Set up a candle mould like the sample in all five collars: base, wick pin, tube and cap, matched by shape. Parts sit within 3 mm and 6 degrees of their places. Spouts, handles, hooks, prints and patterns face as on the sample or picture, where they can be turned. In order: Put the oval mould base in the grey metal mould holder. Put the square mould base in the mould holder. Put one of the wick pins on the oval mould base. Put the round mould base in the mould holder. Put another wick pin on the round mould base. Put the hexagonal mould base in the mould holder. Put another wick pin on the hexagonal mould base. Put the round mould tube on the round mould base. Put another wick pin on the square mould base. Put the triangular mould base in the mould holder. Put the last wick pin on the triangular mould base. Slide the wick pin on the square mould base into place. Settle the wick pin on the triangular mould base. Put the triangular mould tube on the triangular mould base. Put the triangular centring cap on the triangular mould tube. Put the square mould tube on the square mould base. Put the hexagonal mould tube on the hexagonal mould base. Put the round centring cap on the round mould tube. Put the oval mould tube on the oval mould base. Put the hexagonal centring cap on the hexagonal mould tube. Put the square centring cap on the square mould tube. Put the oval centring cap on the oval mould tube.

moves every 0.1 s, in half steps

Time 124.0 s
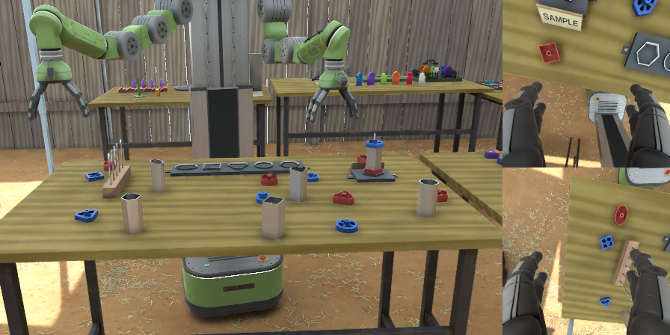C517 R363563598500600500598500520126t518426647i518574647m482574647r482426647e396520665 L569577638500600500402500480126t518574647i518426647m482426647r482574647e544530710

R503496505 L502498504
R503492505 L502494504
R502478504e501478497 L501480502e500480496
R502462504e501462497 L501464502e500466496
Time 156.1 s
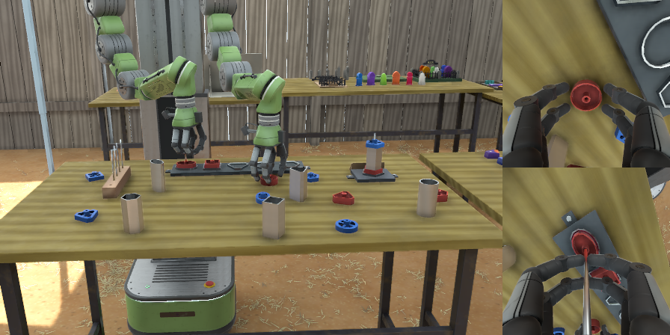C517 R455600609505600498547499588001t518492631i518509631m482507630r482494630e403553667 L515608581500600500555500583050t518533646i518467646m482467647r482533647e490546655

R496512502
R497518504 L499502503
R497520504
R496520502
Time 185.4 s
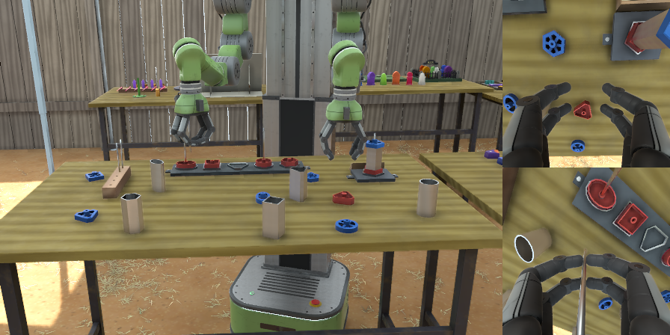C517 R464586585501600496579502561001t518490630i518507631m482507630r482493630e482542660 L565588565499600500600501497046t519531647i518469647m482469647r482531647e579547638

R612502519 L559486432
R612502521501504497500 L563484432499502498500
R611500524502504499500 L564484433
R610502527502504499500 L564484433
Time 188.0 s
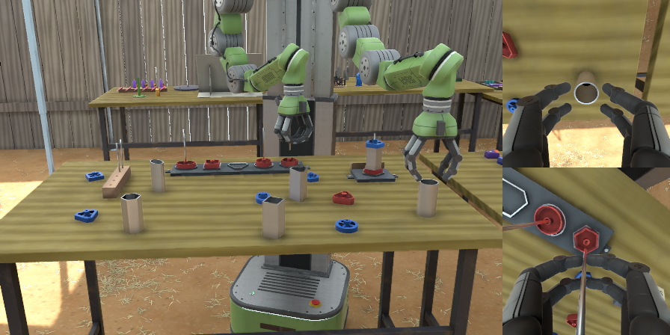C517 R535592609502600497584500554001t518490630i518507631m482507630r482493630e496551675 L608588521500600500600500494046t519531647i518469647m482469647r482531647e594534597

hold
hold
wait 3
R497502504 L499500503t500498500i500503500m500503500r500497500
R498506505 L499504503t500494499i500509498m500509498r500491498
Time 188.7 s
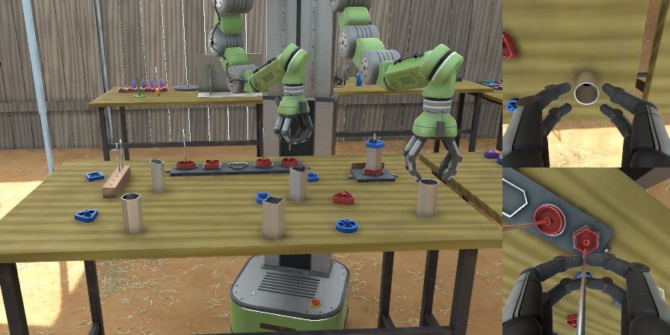C517 R535593609502600497584500554001t518490630i518507631m482507630r482493630e496551675 L608588521500600500600500494044t519530647i518470647m482470647r482530647e594534597

R499512507501500497500 L499510503t500498500i500503500m500503500r500497500
R499514507 L499514503i500499500m500499500r500501500
R498518505 L499520503
R498522505 L499524503t500501500
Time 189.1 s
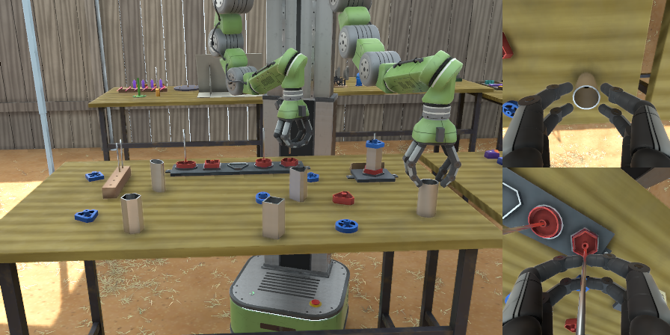C517 R535595610503600497584499554001t518490630i518507631m482507630r482493630e496553676 L608592521500600500600500494040t519528646i518472646m482472646r482528646e594535597

R498520505 L499526503
R499514503 L499526503
R499510503 L499526503
R499510503 L499526503
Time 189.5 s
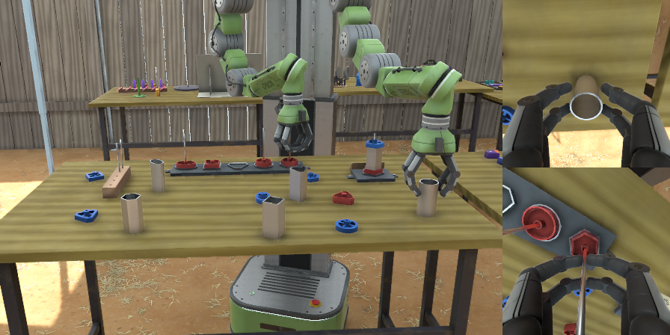C517 R535599610503600497584499554001t518490630i518507631m482507630r482493630e495554677 L608598521500600500600500494041t519529646i518471646m482471646r482529646e594536597

R499510503 L499526503
R498510501 L497524504
R499512503 L497520504
R497516504 L499514503
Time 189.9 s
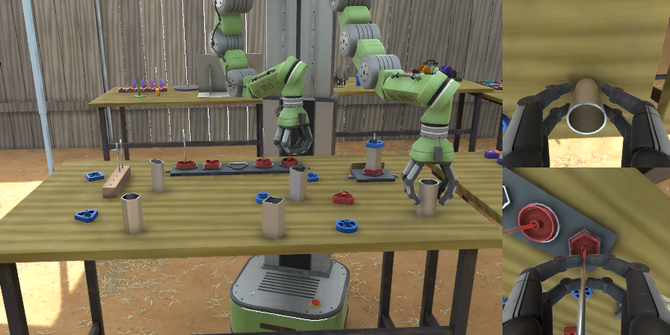C517 R535601610503600497584499554001t518490630i518507631m482507630r482493630e495555677 L608603521500600500600500494041t519529646i518471646m482471646r482529646e594537598

R497518504 L499510503
R497520504 L498506501
R499514503 L498502501
hold
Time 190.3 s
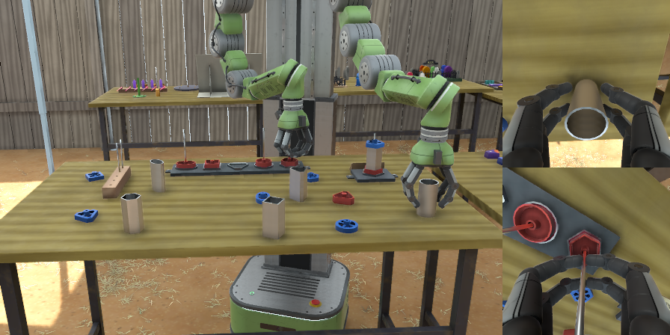C517 R536603610503600497584499554001t518490630i518507630m482507630r482493630e495556677 L608605521500600500600500494041t519529646i518471646m482471646r482529646e594537597

R497504504
R496498505
hold
hold
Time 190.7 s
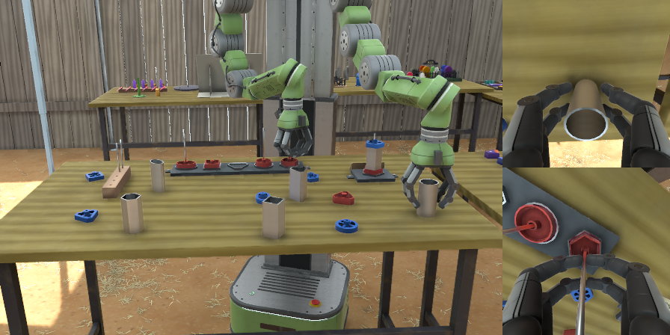C517 R535603610503600497584499554001t518490630i518507631m482507630r482493630e495556677 L608605521500600500600500494041t519529646i518471646m482471646r482529646e594538597

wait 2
R499500503
hold
R499500503
hold
Rt500501500i500499500 Lt500498500i500502500m500502500r500498500
Rm500499500r500501500 Lt500496500i500504500m500504500r500496500
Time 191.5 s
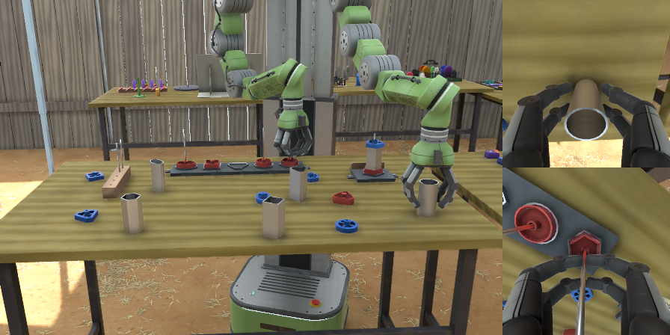C517 R535603610503600497584499554001t518490630i518507631m482507630r482493630e495556677 L608605521500600500600500494041t519529646i518471646m482471646r482529646e594538597

R499498503t500499500i500501500m500501500r500499500 L499500503t500496500
Rt500499500m500502500r500498500 Lt500496500i500504500m500504500r500496500
R499498503t500498500i500502500m500503500r500497500 Lt500496500i500504500m500504500r500496500
R499492503t500497500i500503500m500503500r500497500 Lt500496500i500504500m500504500r500496500
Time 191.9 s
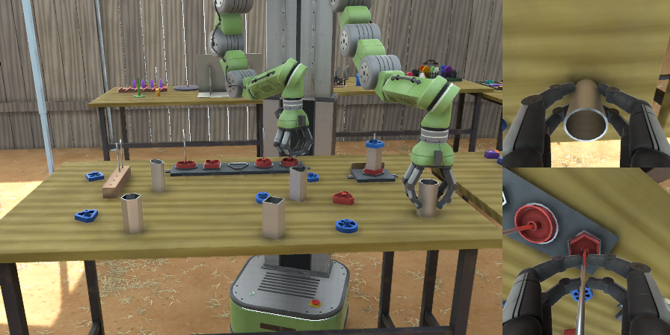C517 R535603610503600497584499554005t518488631i518508631m482509630r482491630e495555677 L608605521500600500600500494030t519523646i518476646m482476646r482524646e594538597

R499484503t500494499i500508499m500507500r500493500 Lt500496500i500504500m500504500r500496500
R499466503i500508499m500507500r500493500 Lt499500500i500499500m500504500r500496500
R499448503t500497500i500506500 L497496504t500501500i500499500m500499500r500499500
R498428501 L497486504t500492497i500512496m500511496r500489496
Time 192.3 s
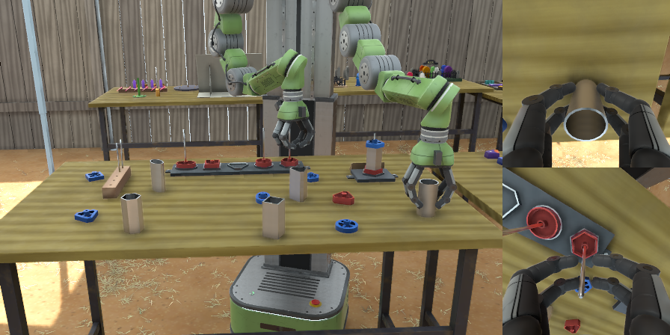C517 R535595610503600497584499554017t518482630i518516630m482516630r482484630e495553676 L608605521500600500600500494030t518522647i518476646m482477647r482522647e594538597

R498420501504500503500m500502501 L496474505t500484494i500522492m500521492r500480492
R491420500505500504500i500501500 L485460515t500483494i500524491m500523491r500478491
R478428498505500504500 L471452530500502500500i500522492
R456440494502498504500 L451450547t499484494i500523491m500521491r500478491
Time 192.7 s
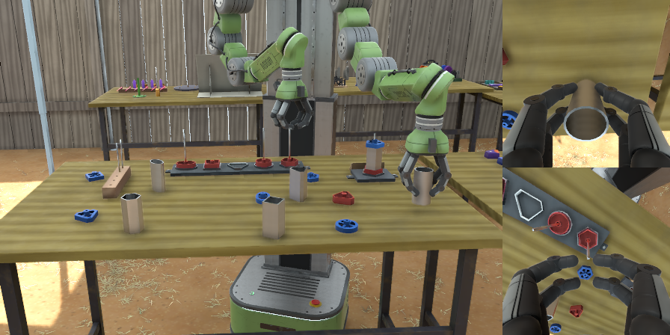C517 R533579609501600499584500554018t518482631i518517631m482517631r482484630e497544674 L604597525500600499600500493024t519519646i518479646m482481645r482519645e592539601

R435450490 L434450563500504500500t499482493i500526489m500524490r500475489
R416466488501498502500 L422458574t499480492i500529487m500527488r500472488
R408480486501498502500 L418462579502504499500t499479491i500530486m500529487r500471487
R402490483501496502500 L416468580503504501500
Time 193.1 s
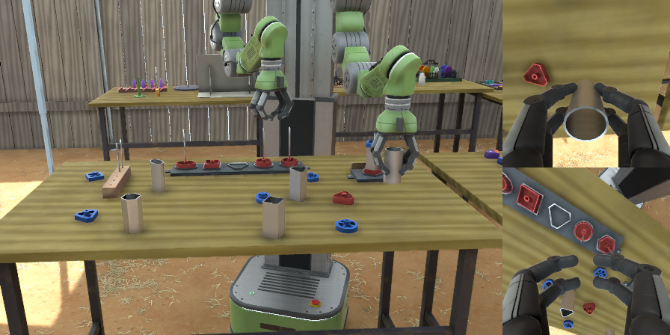C517 R518573607500600500583500555019t518482631i518517631m482517631r482484630e493537675 L591590538501600499600499491023t519519646i518479646m482481645r482518645e586544614

R404496482 L418470579503504501500i500531486
R402500483498496501500 L418470579501504502500
R402502483498496501500 L416468580501504502500
R400502484499496503500 L414468581503504501500
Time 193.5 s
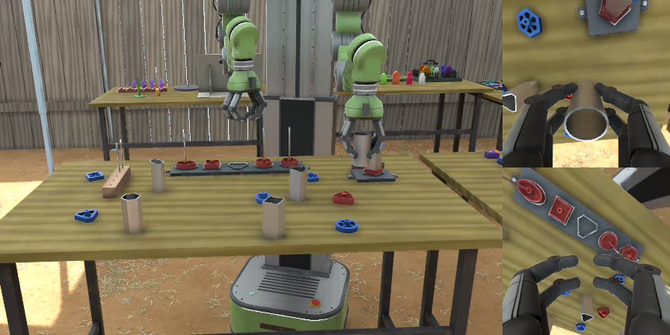C517 R495573602501600500582499558019t518482631i518517631m482517631r482484630e490536675 L572583556500600498599499488023t519519646i518480646m482482645r482518645e580544628

R402500483 L416470580503504501500
R402500483498498501500 L416470580503504501500
R403500480498496501500 L416470580503504501500
R402502483499496503500 L416470580503504501500
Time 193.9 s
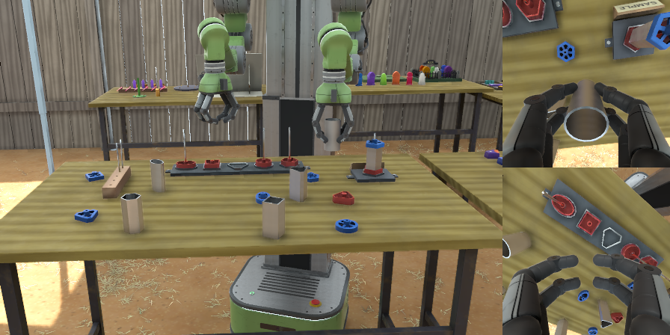C517 R475573598501600500580500560019t518482631i518517631m482517631r482484630e487534672 L555577572501600499599499486023t519519646i518480646m482482645r482518645e578540640

R404500482499496503500 L418470579503504501500
R404500482 L416470580501504502500
R404500482498496501500 L416470580502504504500
R402502483 L417472581504504503500e498480522
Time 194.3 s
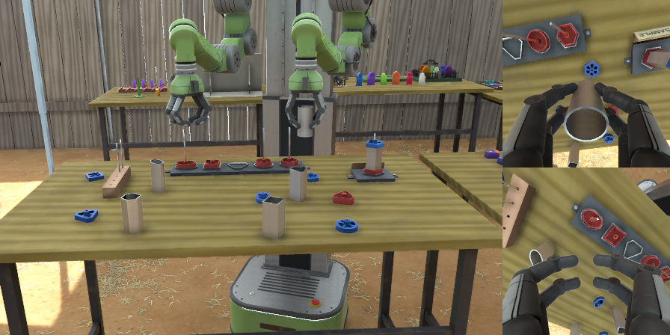C517 R455574595501600500579500562019t518482631i518517631m482517631r482484630e481533665 L539570587500600499599500483023t519519646i518480646m482482645r482518645e578534649

R402500483499496503500 L417474581503504501500e493488513
R404500482 L417482581503504501500e491492509
R405500481499496503500 L417490581503504501500e488494507
R405502481 L421500577503504501500
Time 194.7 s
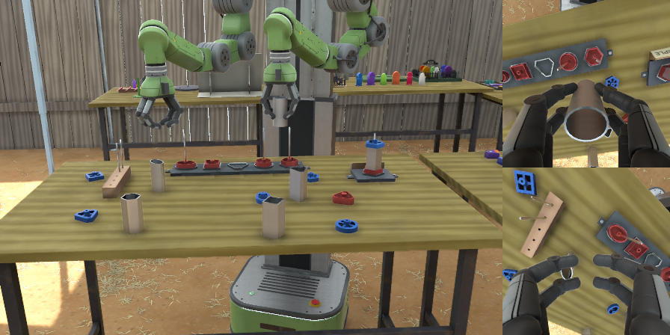C517 R437574591500600500577500563019t518482631i518517631m482517631r482484630e472531657 L524567602500600499598499480023t519519646i518480646m482482645r482518645e576533652

R404502482498496501500 L428510569501504502500
R405504481 L447528554i501530485m501528487r501472486
R411508482 L465546537
R426514485499498503500 L483560518i501530486m501528488r501472487
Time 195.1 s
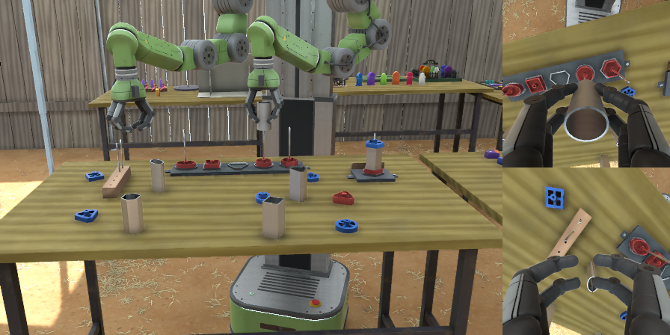C517 R415576587501600500576499565019t518482631i518517631m482517631r482484630e461528649 L512574613500600499598500479023t519519646i518480645m482482645r482518645e574536652

R443518488 L495564507i501530486m501527488r501472487e505530504
R466518491499498503500e484500488 L502556504i501530486m501528488r501472487e510520506
R481514494e487498493 L504540503i501530486m501528487r501472487e506506503
R493508499 L504520503i501530486m501528487r501472487
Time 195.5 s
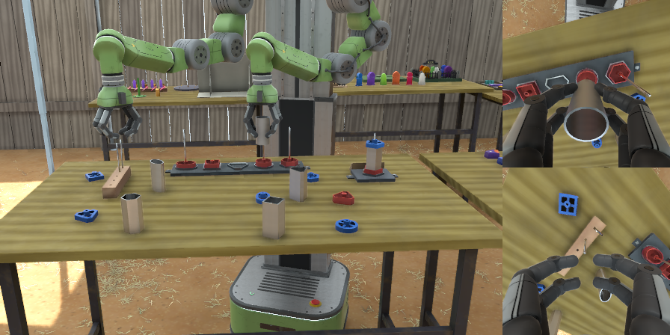C517 R408579586500600500575500566019t518482631i518517631m482517631r482484630e456527646 L511584613500600500598500479023t519519646i518480645m482482646r482518645e575541653

R498504501498500501500 L504508503t498481492i501527488m501525489r501475489
Lt498486495i501521492m501519493r501481493
L501500502i501521492m502519493r501481493
Lt499485494i502521492m502519493r502481492
Li502522492m502519493r502480492
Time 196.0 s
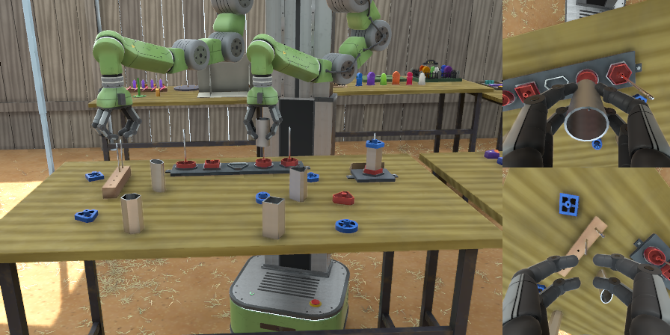C517 R407580586500600500575500566019t518482631i518517631m482517631r482484630e455527646 L511585614500600500598500479024t519520646i518480646m482481646r482519646e575541653

Li502522492m502519493r502480492
Li502522492m502519493r502480492
R505496502 L505498502i502522491m502519492r502480492
R507496501 L507500501i502522491m502519492r502480492
Li502522491m502519492r502480492
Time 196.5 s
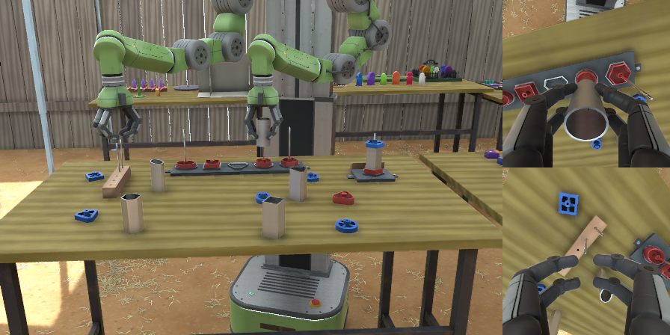C517 R408580586500600500575500566019t518482631i518517631m482517631r482484630e456527646 L512586613500600500598500479024t519519646i518479646m482481646r482519646e576541654

Li502522491m502519492r502480492
Li502522491m502519492r502480492
Li502522491m502519492r502480492
Li502522491m502519492r502480492
Li502522491m502519492r502480492
Li502522491m502519492r502480492
Li502522491m502519492r502480492
Li502522491m502519492r502480492
Li502522491m502519493r502480492
Li502522491m502519493r502480492
R503500501 L503504501i502522491m502519492r502480492
R503504501499500498500 L503516501i502522491m502519492r502480492
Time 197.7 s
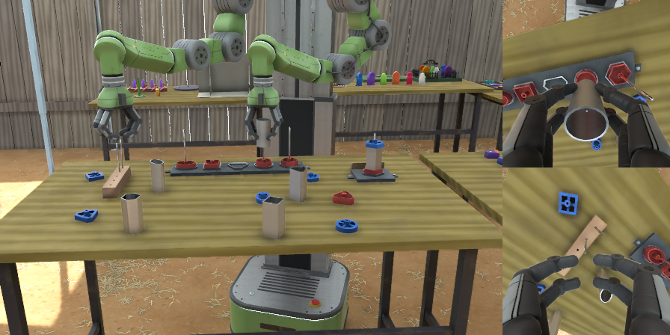C517 R408580585500600500575500566019t518482631i518517631m482517631r482484630e456527646 L512586613500600500598500479024t519519646i518479646m482481646r482519646e576541654

R502512499498500496500 L503530501t498485494i502522491m502519492r502480492
R502524499 L503542501i502522491m502519492r502480492
R501534502499500498500 L501544502i502522491m502519493r502480492
R502544504e498508501 L501536502500500500500t499484493i502524490m502521492r502479491e499524498
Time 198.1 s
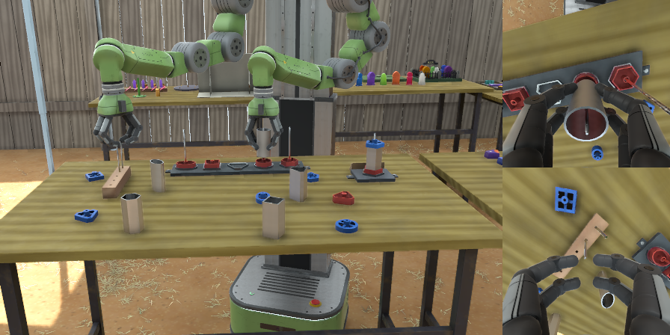C517 R408586585502600499575499566019t518482631i518517631m482517631r482484630e455529646 L512595613500600500598500479024t519519646i518479646m482481646r482519646e576545654

R501548502 L501526502t499481492i502527488m502524490r502476489
R504552503 L503518501t499485494i502522491m502519492r502480492
R504550503 L503514501i502522491m502519492r502481492
R504550503 L503518501i502522491m502519492r502481492
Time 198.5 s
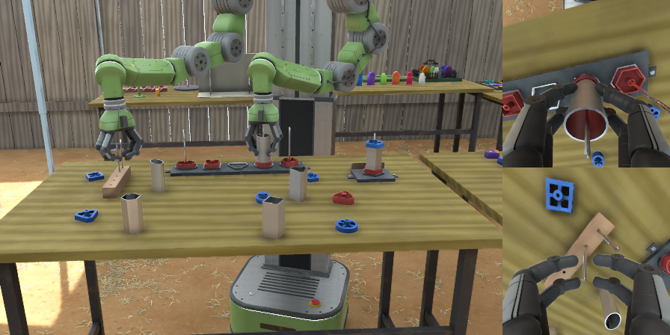C517 R408597585502600499575499566019t518482631i518517631m482517631r482484630e455532646 L512599613500600500598500479024t519519646i518480646m482481646r482519646e577548654

R501544502 L503522501t499484493i502524490m502521491r502479491
R501538502 L504530503t499482492i502526488m502524489r502476489
R501530502 L504530503t499480491i502529487m502527488r502473488
R503522501 L505526504t499479491i500530486m500528486r500471486
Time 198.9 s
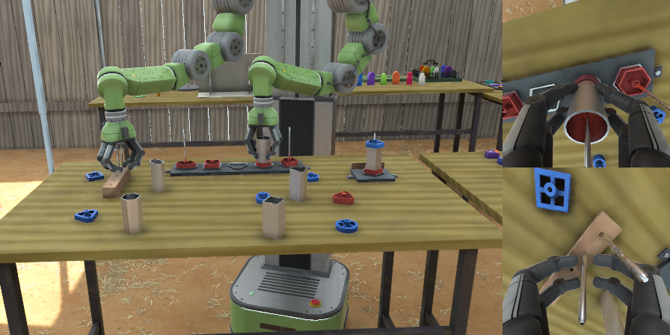C517 R408605586502600499575499566019t518482631i518517631m482517631r482484630e455535646 L511601613499600499598501478023t520520646i518481645m482482645r482519645e577549654

R502514499 L506522503502500499500i500529487
L506512503m500527487
L506506503
hold
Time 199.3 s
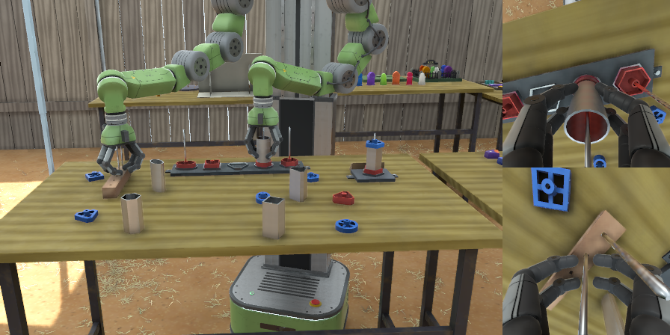C517 R408606585502600499575499566019t518482631i518517631m482517631r482484630e455536646 L511601613500600500598500478023t520519646i518481645m482483644r482519645e577549654

hold
hold
hold
hold
R501500502502500499500t500502500i500498500m500498500r500501501 L505502504t499482493i500525490m500523490r500475489
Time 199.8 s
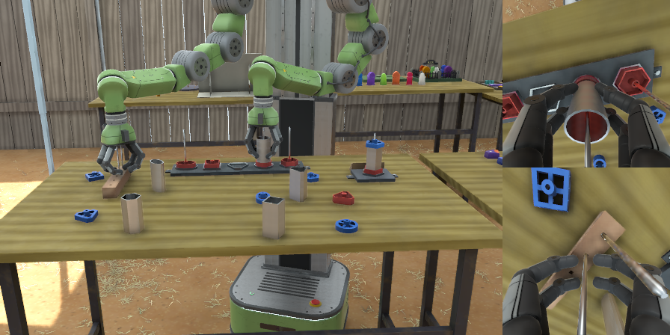C517 R408606585502600499575499566019t518482631i518517631m482517631r482484630e455536646 L512601613499600500598501478023t520519646i518481645m482483644r482519645e577549654

Rt500506500i500495500m500495500r500504501 L505500504t499492498i500511497m500510497r500489497
Rm500495500 L504498503t500501500i500501500m500500501r500500501
R503498501i500495500m500495500r500505500 Lt500501500i500499500m500499500r500501500
Rt500503500i500495500m500495500r500506500 Lt500501499i500499499m500499499r500501499
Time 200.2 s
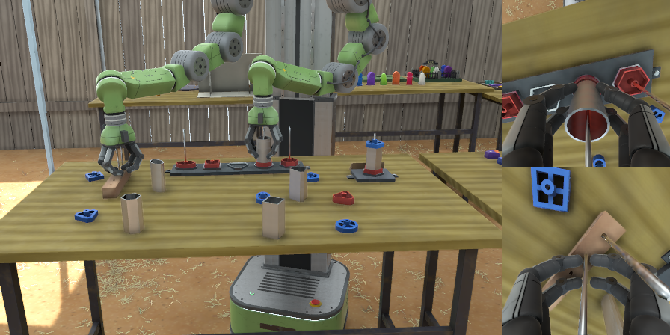C517 R408606586503600500575498566009t518488631i518513631m482513631r482487631e455536646 L512600613500600500598500478026t520521646i518479645m482481646r482521646e577548654

Rt500503500i500495500m500495500r500506500 Lt500501499i500499499m500498499r500501499
Rt500503500i500495500m500495500r500506500 L504492503t499504500i500496500m500495500r500504500
Rt500504500i500495500m500495500r500505500 L504480503t499512500i500488501m500487501r500513500
R503490501t500500499i500498499m500499499r500502499 L503456501t499518500i500481501m500481501r500521500
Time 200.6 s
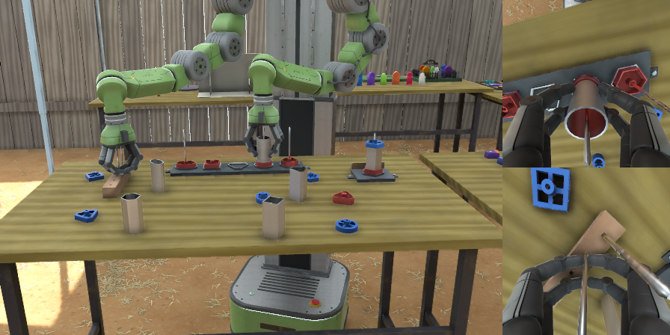C517 R408606585503600500575498566002t518491631i518509631m482508631r482493631e455536646 L512600613500600500598500478032t520524646i518476645m482477645r482523646e577548654

R503480501t500500499i500497498m500498498r500502498 L501436497t499514500i500485501m500484501r500516500
R501470502 L500422484500502500500t499507501i500492501r500509501
R504464503t500503498i500496498m500496498r500504498 L499422464r500502501
R507454501i500497499 L502434440500502500500
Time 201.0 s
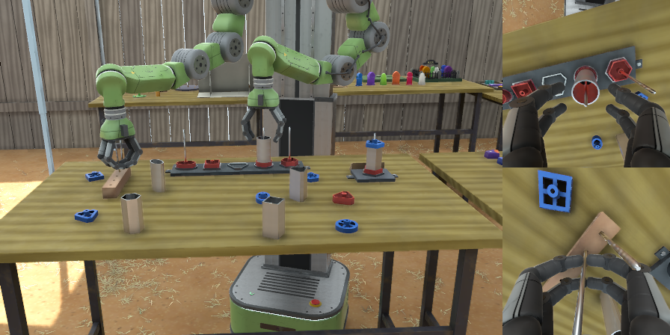C517 R408601586502600499575499566001t518490631i518507631m482507630r482494631e455534646 L512585610500600500597500477064t518540647i518460647m482460646r482541647e574541652

R516450500500498500500 L511452419500504500500
R538448502499494498500 L527480408499506498500
R564448504499490498500 L544502405
R589454504498488501500 L563518416498504501500
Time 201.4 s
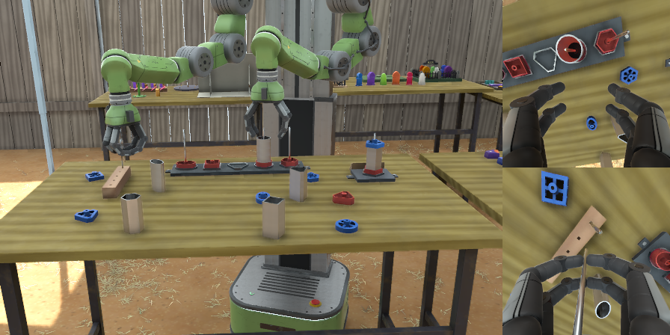C517 R415591586503600499573499569001t518491630i518508631m482507630r482494631e459533649 L516579592500600500597500475064t518540647i518460647m482460646r482540647e569538644

R604464507498486501500 L579526423498506501500
R613476512500484500500 L591530433498506501500
R615488515501484497500 L594530438497506499500
R613496521501484497500 L594532442497506499500
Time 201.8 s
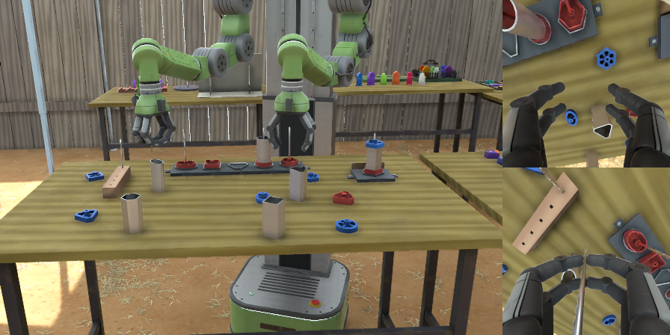C517 R433586587502600498566501575001t518491630i518508631m482507630r482494631e471535656 L530584578499600501596501471064t518540647i518460647m482460646r482540647e572542640

R612500526501484497500 L594532442497506499500
R609502534502484499500 L593532441497504499500
R606504545502484499500 L590530435497506499500
R599506558500484500500 L579532428499506498500
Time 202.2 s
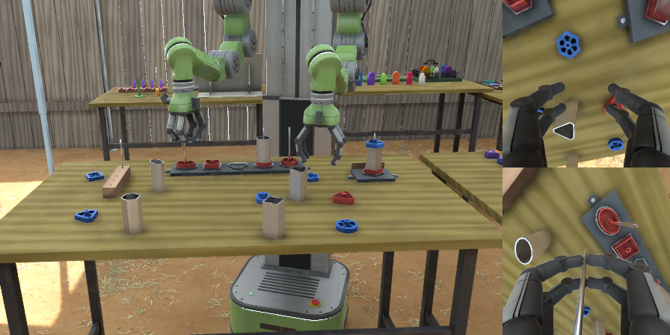C517 R456586592502600498558500582001t518491630i518508631m482507630r482494631e481538667 L549590565499600500595501468064t518540647i518460647m482460646r482540647e575546635

R590510565499484498500 L567536423499506498500
R574516565501486497500 L549540426
R556522558502488499500 L531540435497504499500
R537524544502492499500 L514534454
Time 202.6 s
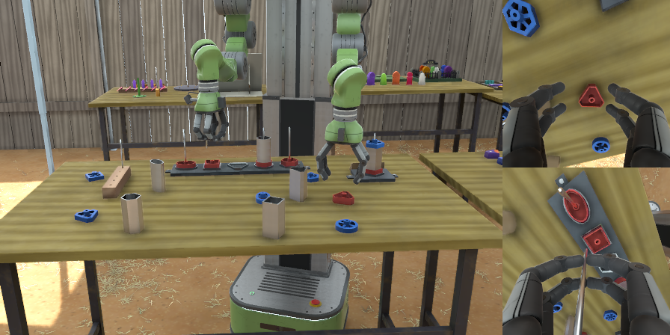C517 R473588604502600498549501587001t518491630i518508631m482507630r482494631e487541681 L561598550500600501593501464064t518540647i518460647m482460646r482540647e576547623

R522522529 L506528474
R510516515 L501518488
R504508507t500502500i500496498 L499508498
hold
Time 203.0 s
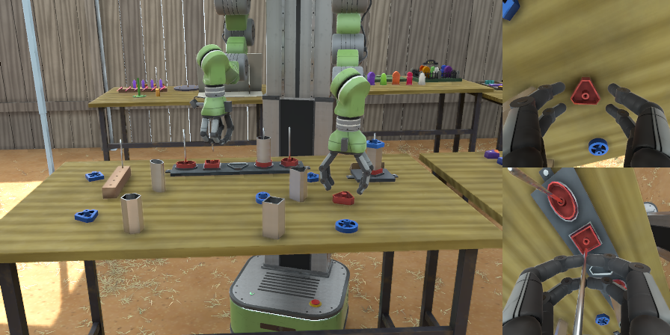C517 R477592609503600498547500588001t518491630i518507631m482507630r482494631e488542685 L563603544500600500593500463064t518540647i518460647m482460646r482540647e576548620

L499500503
hold
hold
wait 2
R497500504 L497500504
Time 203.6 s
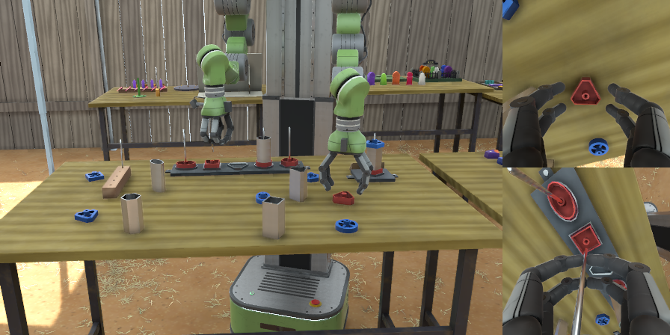C517 R477592609503600498547500588001t518490631i518507631m482507630r482494631e488542685 L563603544500600500593500463064t518540647i518460647m482460646r482540647e576548620

hold
hold
R501500502
hold
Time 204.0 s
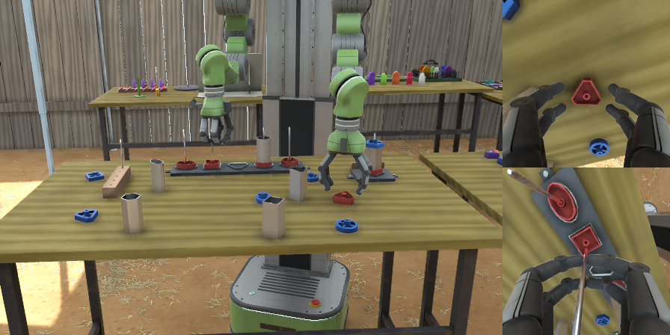C517 R477592609503600498547500588001t518490631i518507631m482507630r482494631e488542685 L562603544500600500593500463064t518540647i518460647m482460646r482540647e576548620

hold
hold
hold
hold
R497508504497498499500 L500502500
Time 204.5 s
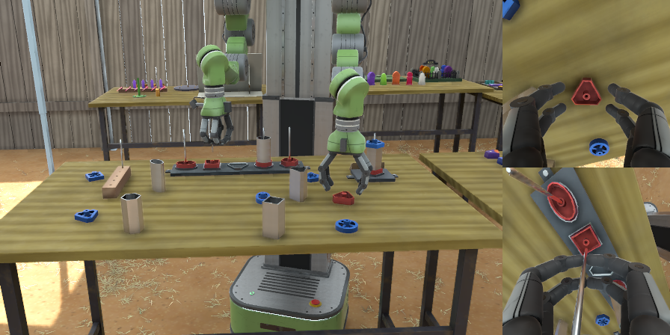C517 R477592609503600498547500588001t518490631i518507631m482507630r482494631e488542685 L562603544500600500593500463064t518540647i518460647m482460646r482540647e576548620

R497518506496498500500 L500506500
R497524506 L501508502
R498524505 L501508502
R499520503 L501510502
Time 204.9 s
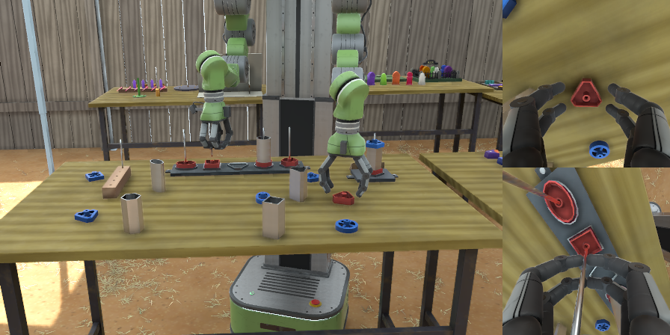C517 R476597610503600497546502589001t518490631i518507631m482507630r482494631e489544687 L562605544500600500593500463064t518540647i518460647m482460646r482540647e576548620

R501514502 L501510502
R500510500498500501500 L501510502
R501508502 L501508502
R501508502 L499508503
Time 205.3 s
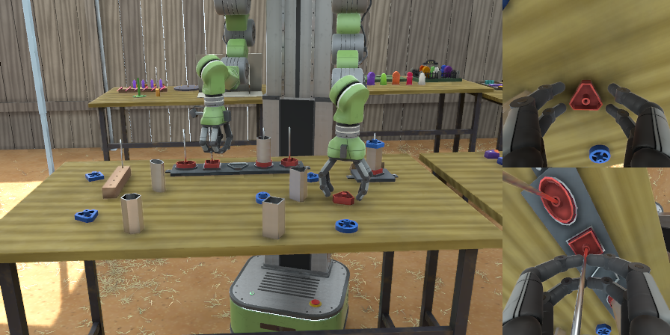C517 R476599610503600496546502589001t518490631i518507631m482507630r482494631e489546688 L562608544500600500593500463064t518540647i518460647m482460646r482540647e576549620

R499510503 L498506501
R499514503
R500516504 L501502502
R502520504t501503498i500498499
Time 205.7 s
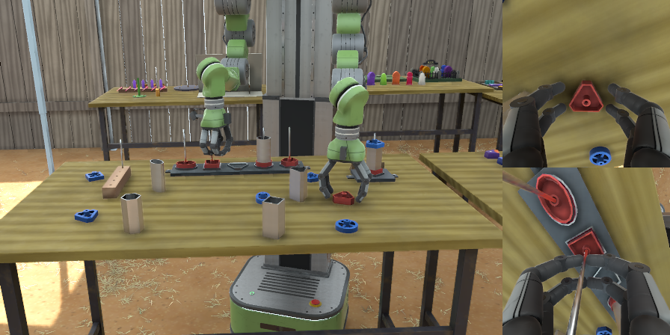C517 R476602610502600496546503589000t518490631i518507630m482507630r482494631e489546688 L562609544500600500593500463064t518540647i518460647m482460646r482540647e576549620

R500520504
R500514504
hold
R499494503
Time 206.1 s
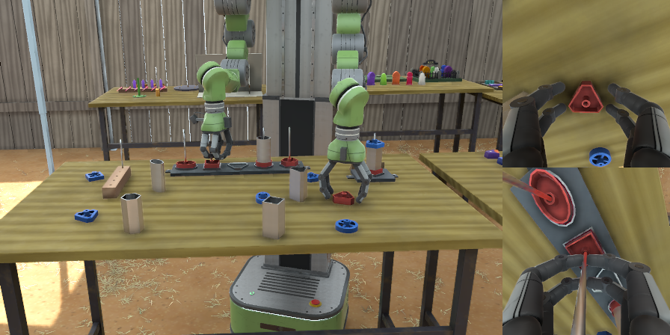C517 R476604610502600496546502589000t519492630i518507630m482507630r482494631e489547688 L562609544500600500593500463064t518540647i518460647m482460646r482540647e576549620

R499490503
R500490500
hold
R501498502
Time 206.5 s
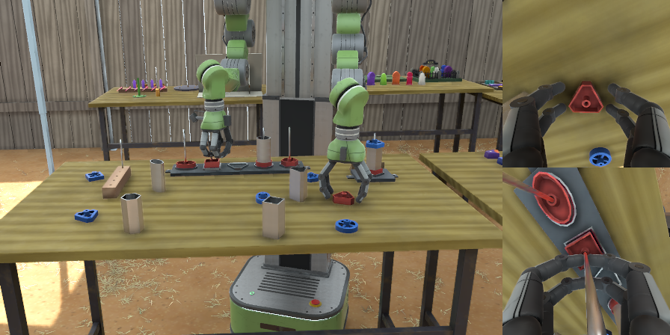C517 R476603610502600496546502589000t519492630i518507631m482507630r482494631e489547688 L562609544500600500593500463064t518540647i518460647m482460646r482540647e576549620

hold
hold
hold
R501498502t500501499i500499499m500498499r500502499 Lt500495500i500505500m500505501r500495500
R501496502t500500501i500499500m500499500r500501500 L499500503
